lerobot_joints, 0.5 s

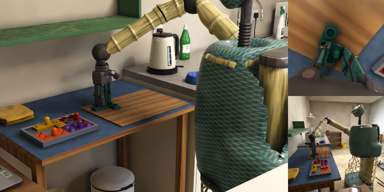R joints 122 8 49 91 126 60 46, 758 86 49, 0 0 -100, -26 97 0, 40. Torso joints 556. Camera -773 1193 709, 71 -63 -32, -67 -75 0
{"j1.pos": 121.6, "j2.pos": 8.2, "j3.pos": 49.1, "j4.pos": 90.9, "j5.pos": 126.3, "j6.pos": 59.6, "j7.pos": 45.8, "grip.pos": 36, "t1.pos": 556.3}

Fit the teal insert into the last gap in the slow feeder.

{"j1.pos": 121.7, "j2.pos": 8.3, "j3.pos": 49.1, "j4.pos": 90.9, "j5.pos": 126.3, "j6.pos": 59.6, "j7.pos": 45.8, "grip.pos": 0, "t1.pos": 556.3}
